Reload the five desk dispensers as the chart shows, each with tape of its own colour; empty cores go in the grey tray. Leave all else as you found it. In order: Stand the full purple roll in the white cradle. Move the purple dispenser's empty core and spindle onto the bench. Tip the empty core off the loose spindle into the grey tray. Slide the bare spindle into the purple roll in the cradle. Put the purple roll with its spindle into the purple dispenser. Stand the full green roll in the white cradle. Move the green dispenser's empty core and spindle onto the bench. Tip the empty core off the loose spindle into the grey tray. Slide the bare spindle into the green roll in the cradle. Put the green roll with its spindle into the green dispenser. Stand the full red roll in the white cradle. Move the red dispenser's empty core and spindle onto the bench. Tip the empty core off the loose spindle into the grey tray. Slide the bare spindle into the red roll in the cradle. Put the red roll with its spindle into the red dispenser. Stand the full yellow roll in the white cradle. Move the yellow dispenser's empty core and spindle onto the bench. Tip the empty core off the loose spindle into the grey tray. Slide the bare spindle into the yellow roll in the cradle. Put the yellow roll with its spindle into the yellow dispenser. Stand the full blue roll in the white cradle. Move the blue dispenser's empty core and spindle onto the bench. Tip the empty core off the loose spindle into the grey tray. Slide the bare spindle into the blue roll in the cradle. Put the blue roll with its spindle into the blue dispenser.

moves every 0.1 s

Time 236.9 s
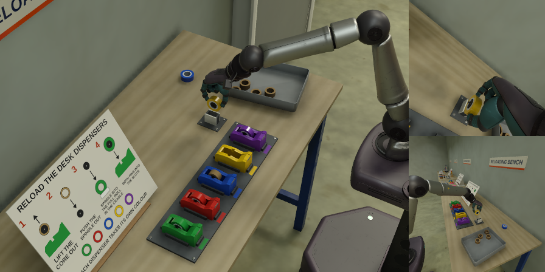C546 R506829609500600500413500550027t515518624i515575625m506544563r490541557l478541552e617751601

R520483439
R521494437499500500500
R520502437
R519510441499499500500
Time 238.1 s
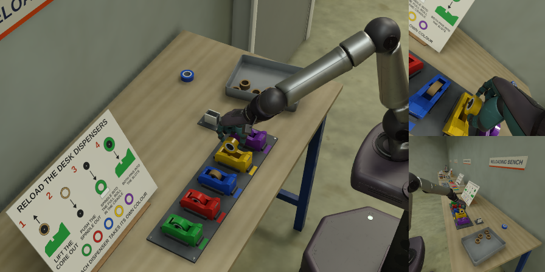C546 R517837571500600499413500549027t515518624i515575625m506545563r490542556l478542551e619749589

hold
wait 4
R501500499
R501502499
R501505499
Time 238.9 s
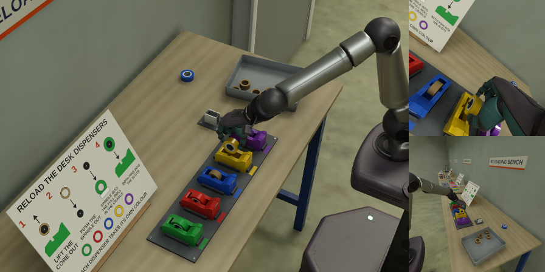C546 R517837570500600499413500549027t515518624i515575625m506545563r490542556l478542551e619749589

R501507500501500500500
R501509500
R501510500
R502511500
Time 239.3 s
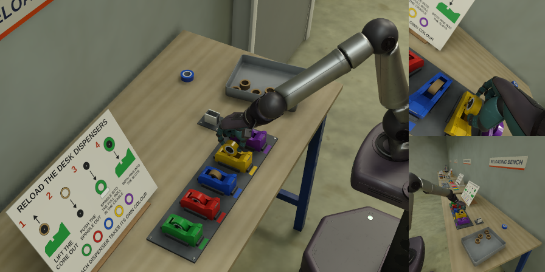C546 R517840570500600500413500549027t515518624i515575625m506545563r490542556l478542551e618750588

R502510500
hold
hold
hold
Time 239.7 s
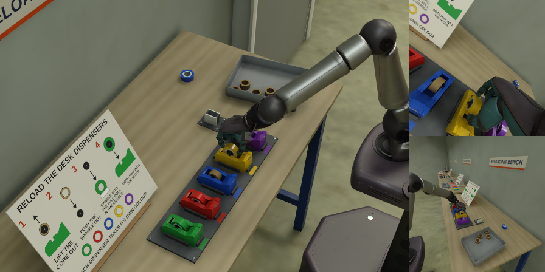C546 R517843570500600500413500549027t515518624i515575625m506545563r490542556l478542551e616750588

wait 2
R501500501
R501502500
R501505500
R501506500
hold
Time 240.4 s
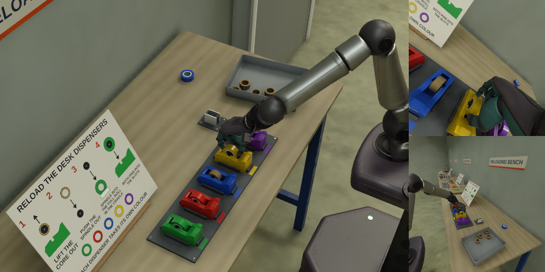C546 R517844570500600500413500549027t515518624i515575625m506545563r490542556l478542551e616750588

R501502501
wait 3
Rt500509499i501491499r500501500
Rt500503500i500497500
Rt500499500i500501500r500499500
